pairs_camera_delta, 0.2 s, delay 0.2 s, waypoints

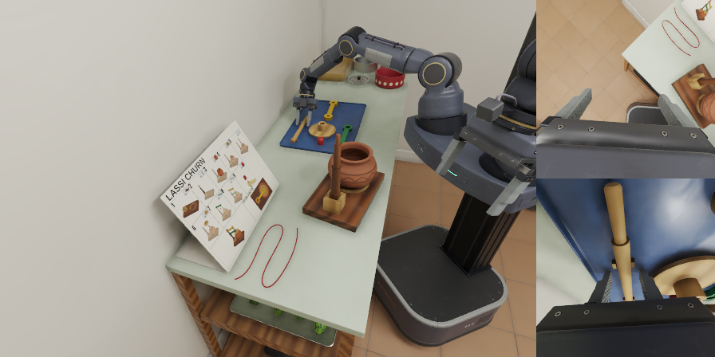R 169 -270 1522, -11 98 19, 93 17 -34, 44. L 360 15 563, -24 82 52, -31 -58 76, 110. Base. Camera 781, -9 -77 -63

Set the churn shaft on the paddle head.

R: position x=+1 y=+0 z=+0 rotation rx=+0.5 ry=+0.1 rz=+0.2 grip=-44 | L: position x=+0 y=+1 z=+0 rotation rx=+0.1 ry=+0.0 rz=+0.0 | base forward=+0 left=+0 turn_left=+0.0
